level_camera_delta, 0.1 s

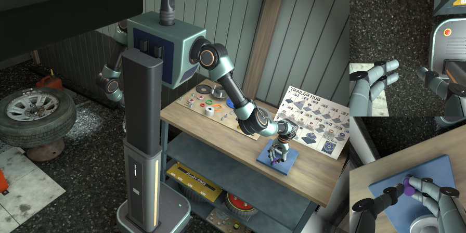R 617 1124 1091, 0 100 2, -57 -2 82, 7, tips 0 -13 144, 12 10 146, -12 12 146. L -238 1309 1475, -11 99 6, 73 12 -67, 30, tips 0 24 145, 12 -23 147, -12 -23 147. Base. Camera 2028, 4 62 79, 100 -6 0

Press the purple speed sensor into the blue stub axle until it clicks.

R500499500500500500504t500498500i500503500m500503500 L500500500500500500501t500500500i500500500m500500500 B500500500
